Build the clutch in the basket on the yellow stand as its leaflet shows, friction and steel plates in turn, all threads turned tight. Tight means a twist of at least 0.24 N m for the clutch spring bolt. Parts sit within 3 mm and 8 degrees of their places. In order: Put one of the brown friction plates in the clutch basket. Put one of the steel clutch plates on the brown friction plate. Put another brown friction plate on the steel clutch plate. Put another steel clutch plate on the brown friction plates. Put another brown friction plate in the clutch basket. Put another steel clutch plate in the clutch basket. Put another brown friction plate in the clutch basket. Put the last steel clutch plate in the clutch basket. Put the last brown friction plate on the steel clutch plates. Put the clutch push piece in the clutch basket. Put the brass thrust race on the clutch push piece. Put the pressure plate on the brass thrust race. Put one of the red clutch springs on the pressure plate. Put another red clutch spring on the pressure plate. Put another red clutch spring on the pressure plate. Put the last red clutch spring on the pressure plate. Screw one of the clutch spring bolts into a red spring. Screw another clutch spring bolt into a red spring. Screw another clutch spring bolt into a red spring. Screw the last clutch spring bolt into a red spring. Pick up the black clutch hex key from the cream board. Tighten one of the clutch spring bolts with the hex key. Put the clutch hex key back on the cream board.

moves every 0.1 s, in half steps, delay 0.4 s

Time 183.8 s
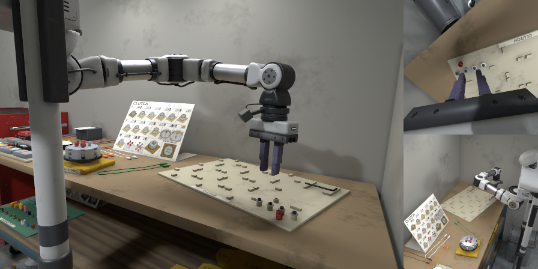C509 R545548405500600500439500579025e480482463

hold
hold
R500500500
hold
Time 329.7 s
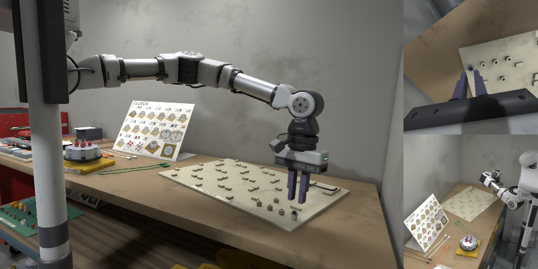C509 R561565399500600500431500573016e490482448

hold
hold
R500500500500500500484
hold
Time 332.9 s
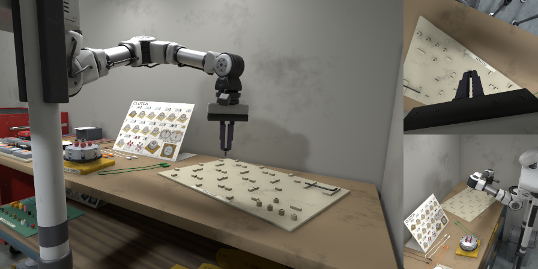C509 R517540432501600501400501493007e445466484

R423500570501462502500
R425500569501462502500
R422500568500464500500
R422500566500464500500
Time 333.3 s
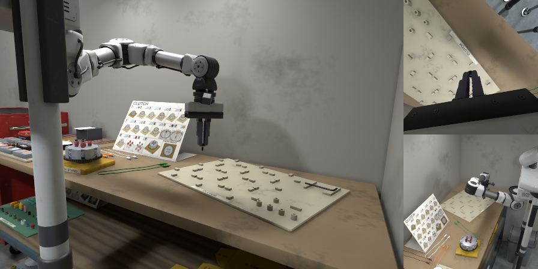C509 R501540447501600500406501466007e423465491

R421500564501462502500e400500480
R418500563501462502500
R418500561500464500500
R415500560500464500500
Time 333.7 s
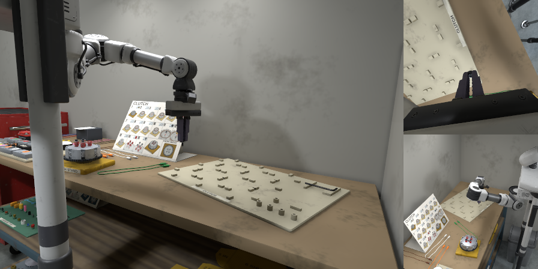C509 R484540462501600500419501441007e400463490

R414500558501462502500
R414500556501462502500
R412500550500464500500
R409500547500464500500e426504446
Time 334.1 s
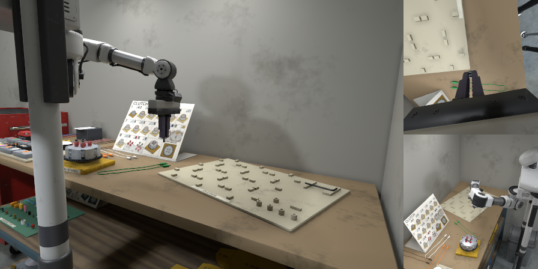C509 R466540476501600501439501421007e378463484

R406500546501462502500e432508446
R407500542501462502500e439504443
R403500537500464500500e444498437
R399500534500464500500e447496434
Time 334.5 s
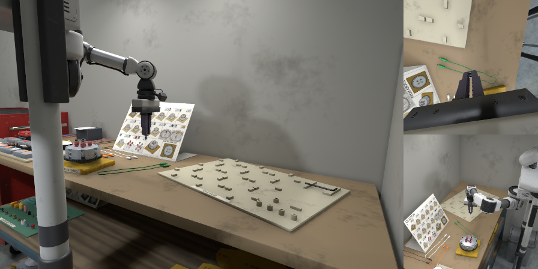C509 R449540487500600501460501408007e360462473

R397500528500464500500e453498434
R396500524501464502500e458500434
R395500520501464502500
R399502515500464500500
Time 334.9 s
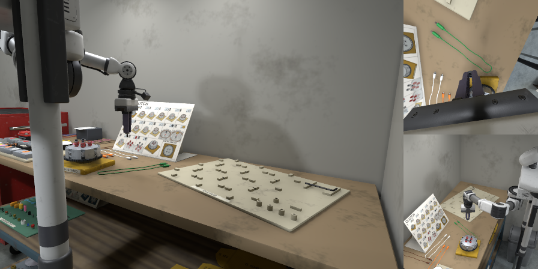C509 R426540497500600500491500400007e346463460

R413508507500466500500
R434512504500470500500
R463518503499482503500
R485522501499492503500
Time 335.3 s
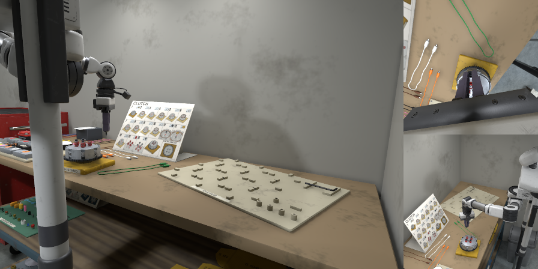C509 R403540502500600501518501402007e336463445

R498516501
hold
hold
hold
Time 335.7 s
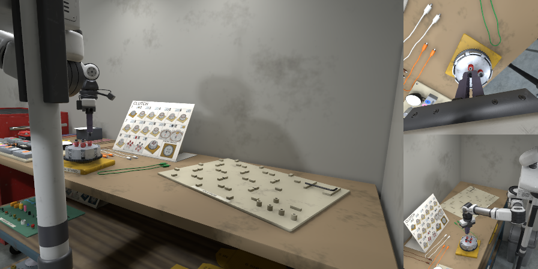C509 R389542503500600500538500407007e332463436

R500500500
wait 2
R500508500501500497500
R502516499
R502520499501500497500
R500520500500508500500
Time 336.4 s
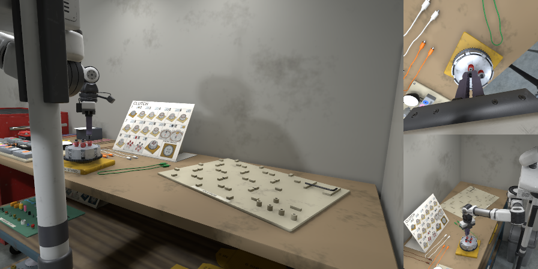C509 R388545503499600500539500408007e332464437

R500514500500544500500
R500506500502584499500
R500502500502604499500e490528497
R500502500500610500500
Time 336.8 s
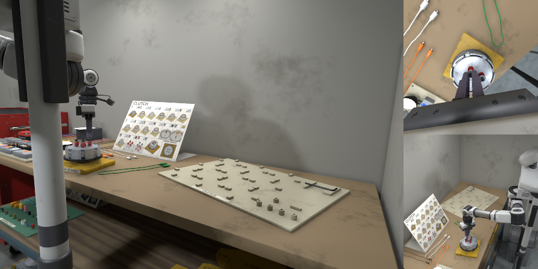C509 R388548503501600501539500408007e331466437

R500502500500610500500
R500502500502608499500
R500502500502608499500
R500502500502608499500
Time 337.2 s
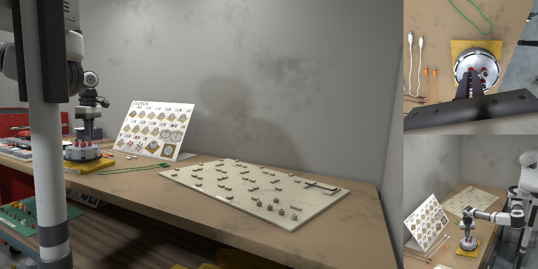C509 R388549503501600501478501402007e330470437

R500500500502608499500
R503500501502610499500e496524501
R503500501502610499500
R503500501502608499500
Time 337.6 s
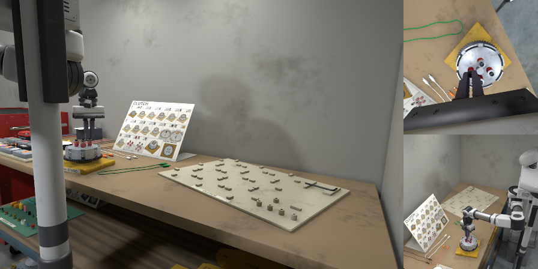C509 R388549503501600501414501449007e328474437

R503500501502608499500
R503500501502608499500
R503500501501608497500
R503500501501608497500
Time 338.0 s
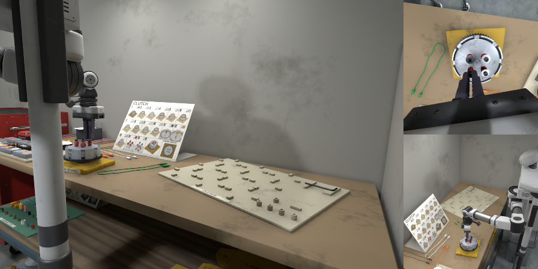C509 R388549503501600501404501527007e328478437

R503500501502608499500
R503500501502610499500
R503500501502610499500e498518501
R503500501502608499500
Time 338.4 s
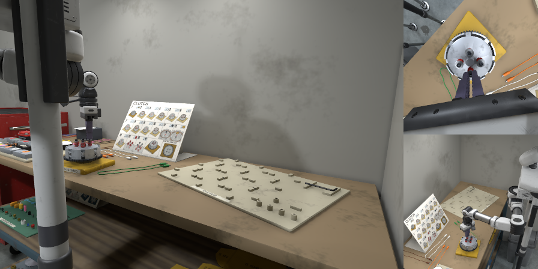C509 R388549503501600500453500588007e327480437

R502500499500608500500
R502500499500608500500
R502500499501608497500
R502500499501608497500
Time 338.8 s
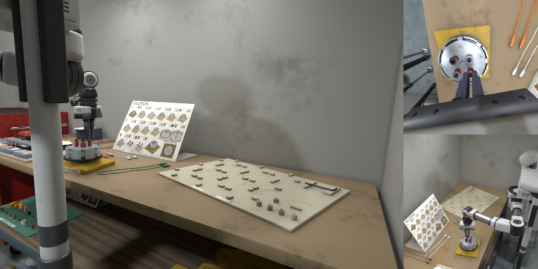C509 R388549503501600500532499595007e327483437

R502500499502608499500
R502500499500608500500
R502500499500610500500
R502500499502602499510e501514502
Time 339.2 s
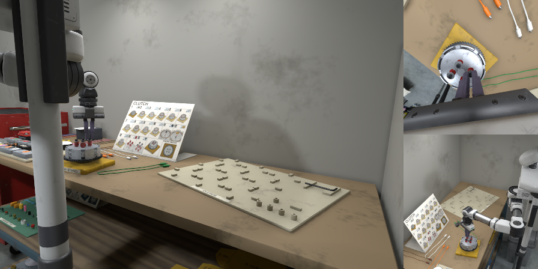C509 R388549503501600500586499551007e327485437

R502500499502564499508
hold
hold
hold
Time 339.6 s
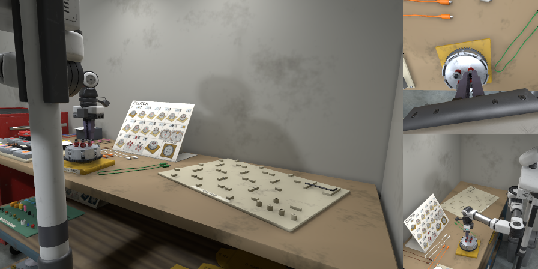C509 R388549503500600500593500463007e327487437

hold
hold
hold
R500500500498456501500
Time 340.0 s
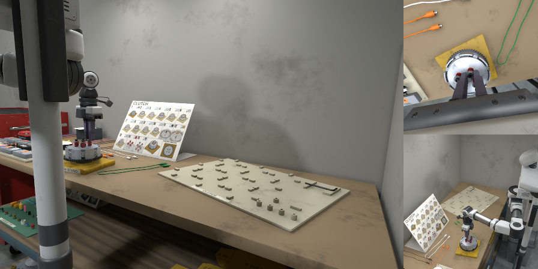C509 R388549503501600501585500447015e326488437

R500500500498410501500
R500500500500392500500
R500500500500390500500
R500500500500390500500
R501500502498390501500
R500500500497390499500
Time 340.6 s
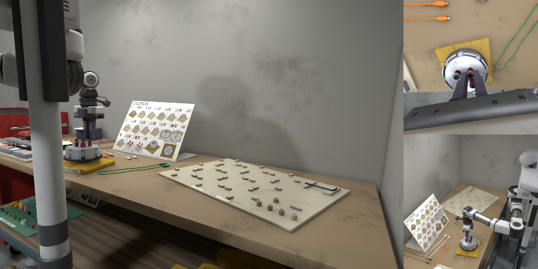C509 R388549503501600500597499477015e326487437

R500500500499390498500
R500500500500390500500e499498496
R500500500498390501500
R500500500498390501500
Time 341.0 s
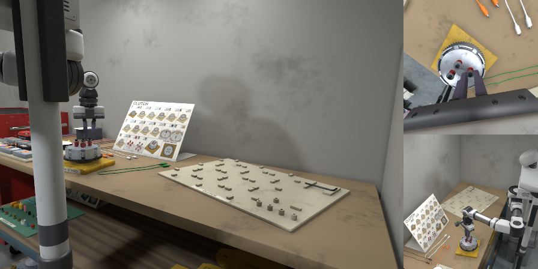C509 R388549503501600500583499556015e327485437

R498498501500390500500
R500500500500390500500
R500500500498390501500
R500500500498392501500
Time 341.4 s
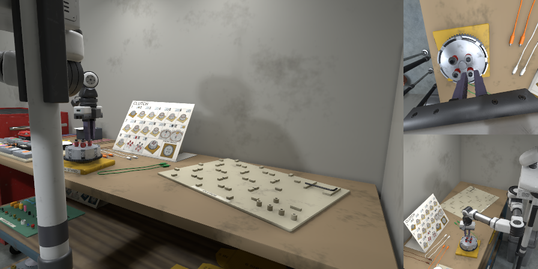C509 R388549503502600500516500599015e327484437

R500500500500392500500
R500500500500390500500
R500500500500390500500
R500500500500390500500e502492499
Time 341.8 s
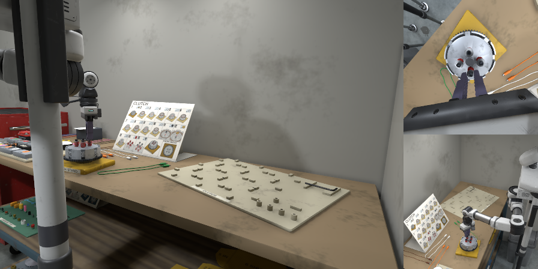C509 R388549503501600500438501579015e327481437

R500500500497390499500
R500500500497390499500
R498500501498390501500
R500500500500390500500
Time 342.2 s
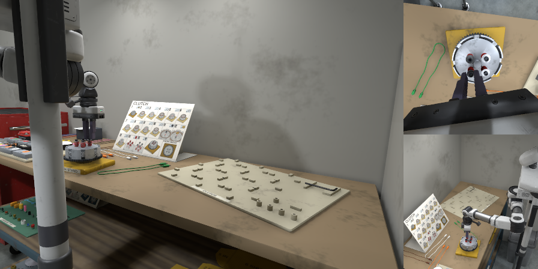C509 R388549503501600501400501509015e328477437

R500500500500390500500
R499500498498390501500
R500500500498392501500e505484502
R500498500498392501500
